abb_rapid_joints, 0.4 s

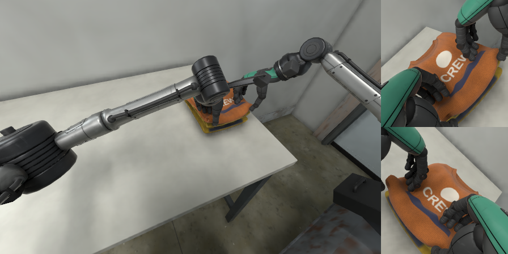R joints 65 52 -43 89 88 -72 -18, 584 -221 74, -11 12 -99, 71 71 1, 38, tips 15 20 124, 21 73 125, 4 74 125, -13 74 122, -28 76 109. L joints 78 10 -70 97 34 -89 76, 531 -108 74, -1 -15 -99, -100 3 0, 38, tips 15 -20 124, 21 -73 125, 4 -74 125, -12 -74 121, -27 -76 109. Torso joints 180. Base. Head -4 36. Camera 176 -6 422, 67 -6 -74, -7 -100 1
T_ROB_R: MoveAbsJ [65.3,51.8,-43.4,88.6,87.7,-72.0,-17.8], vmax, fine, tool0;
T_ROB_R: g_MoveTo 38.5;
T_ROB_R: Set_thumb [14.9,20.0,124.1];
T_ROB_R: Set_index [20.9,73.3,125.2];
T_ROB_R: Set_middle [3.6,73.6,125.4];
T_ROB_R: Set_ring [-12.8,74.0,121.9];
T_ROB_R: Set_little [-27.8,76.2,108.9];
T_ROB_L: MoveAbsJ [78.1,10.3,-70.4,96.7,33.5,-89.2,75.7], vmax, fine, tool0;
T_ROB_L: g_MoveTo 38.1;
T_ROB_L: Set_thumb [14.9,-20.4,124.1];
T_ROB_L: Set_index [21.4,-73.2,125.2];
T_ROB_L: Set_middle [4.0,-73.8,125.1];
T_ROB_L: Set_ring [-12.3,-74.2,121.3];
T_ROB_L: Set_little [-27.2,-75.5,109.0];
Set_torso [180.1];
Set_base [0.0,0.0,0.0];
Set_head [-3.9,36.1];

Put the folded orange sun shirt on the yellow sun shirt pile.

T_ROB_R: MoveAbsJ [64.3,51.8,-43.6,88.5,87.4,-71.0,-18.4], vmax, fine, tool0;
T_ROB_R: g_MoveTo 38.4;
T_ROB_R: Set_thumb [15.0,19.7,124.1];
T_ROB_R: Set_index [20.9,73.1,125.2];
T_ROB_R: Set_middle [3.6,73.3,124.6];
T_ROB_R: Set_ring [-12.8,74.1,121.9];
T_ROB_R: Set_little [-27.7,76.4,108.9];
T_ROB_L: MoveAbsJ [77.2,10.5,-71.0,96.6,32.6,-88.3,75.9], vmax, fine, tool0;
T_ROB_L: g_MoveTo 38.3;
T_ROB_L: Set_thumb [15.0,-20.2,124.1];
T_ROB_L: Set_index [21.4,-73.3,125.1];
T_ROB_L: Set_middle [4.1,-73.9,125.1];
T_ROB_L: Set_ring [-12.0,-74.2,121.1];
T_ROB_L: Set_little [-27.1,-75.7,109.0];
Set_base [0.1,-0.2,0.0];
